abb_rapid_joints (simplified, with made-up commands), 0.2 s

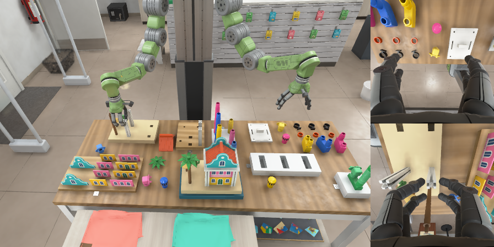R joints 21 15 30 62 129 135 108, 540 -372 142, 0 -1 -100, 100 1 0, 27, tips 19 -22 147, 18 22 146, -18 20 146, -18 -20 146. L joints 42 30 11 76 111 158 159, 464 537 202, 0 0 -100, 0 -100 0, 126, tips 18 74 147, 18 -74 147, -18 -74 147, -18 74 147. Torso joints 834. Base. Camera 1461 71 986, -73 -8 -68, -6 100 -4
T_ROB_R: MoveAbsJ [20.8,14.7,29.7,62.2,129.2,135.2,108.2], v10, fine, tool0;
T_ROB_R: g_MoveTo 27.2;
T_ROB_R: Set_thumb [18.7,-21.6,146.7];
T_ROB_R: Set_index [18.4,21.7,146.1];
T_ROB_R: Set_middle [-18.4,20.3,146.0];
T_ROB_R: Set_ring [-18.4,-20.3,146.1];
T_ROB_L: MoveAbsJ [41.7,30.1,10.7,75.9,111.0,158.4,159.2], v10, fine, tool0;
T_ROB_L: g_MoveTo 126.1;
T_ROB_L: Set_thumb [18.4,74.0,146.6];
T_ROB_L: Set_index [18.4,-74.1,146.5];
T_ROB_L: Set_middle [-18.4,-74.1,146.5];
T_ROB_L: Set_ring [-18.4,74.1,146.5];
Set_torso [833.6];
Set_base [0.0,0.0,0.0];

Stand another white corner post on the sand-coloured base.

T_ROB_R: MoveAbsJ [20.8,14.6,30.0,62.2,128.9,135.5,107.9], v10, fine, tool0;
T_ROB_R: Set_thumb [18.7,-21.4,146.9];
T_ROB_R: Set_index [18.4,22.5,146.1];
T_ROB_R: Set_middle [-18.4,21.9,146.5];
T_ROB_R: Set_ring [-18.4,-20.9,146.1];
Set_base [0.0,-0.1,0.0];
